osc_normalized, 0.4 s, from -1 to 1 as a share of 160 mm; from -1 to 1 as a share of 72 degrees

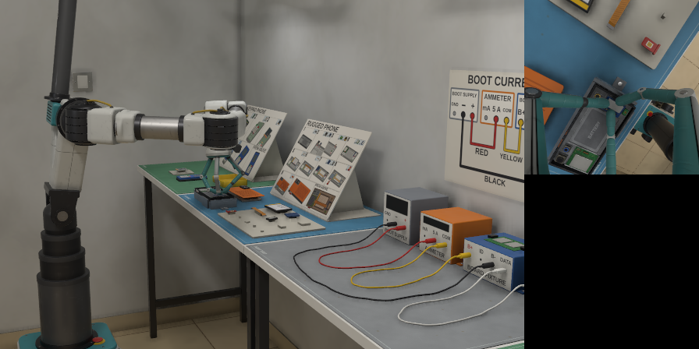R 504 -115 22, -1 -15 -99, -100 -1 1, 12, tips 0 -11 166, 13 7 168, -12 5 167. Base. Camera -233 -2102 518, 40 90 -19, 91 -41 0

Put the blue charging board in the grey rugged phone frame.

[-0.004, -0.001, -0.026, -0.002, -0.006, 0.000, 1.00, 0.000, 0.000, 0.000, 0.000, 0.000, 0.000, 0.000, 0.000, 0.000, 0.000, 0.000, 0.000]
